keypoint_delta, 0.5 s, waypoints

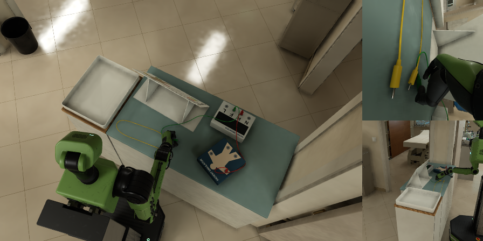R 24 1683 599, 62 73 30, -43 0 90, 10, tips 18 29 107, 17 65 108, 7 44 75, -10 40 66. Base. Camera 2526, 3 92 39, 100 -3 0

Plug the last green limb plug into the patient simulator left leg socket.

R500513499501500498497500506t500500499i500499500m500500500r500500500 B500500500
